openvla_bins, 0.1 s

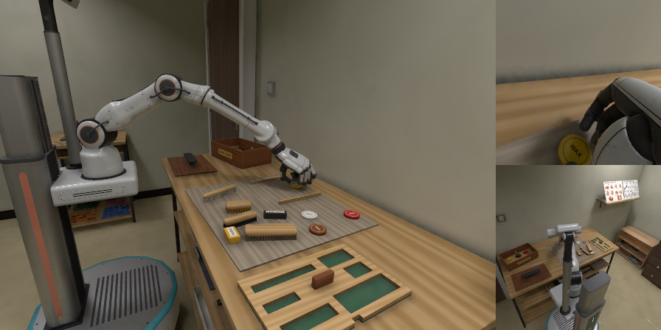R 226 85 1149, 8 84 53, 94 11 -32, 32, tips 22 29 159, 22 103 160, 9 62 105, -14 57 94, -30 56 85. Base. Camera 440, 1 -96 -29

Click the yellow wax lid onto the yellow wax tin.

128 132 130 128 128 128 60 128 128 128 128 128 128 128 128 128 128 128 128 128 128 128 128 128 128
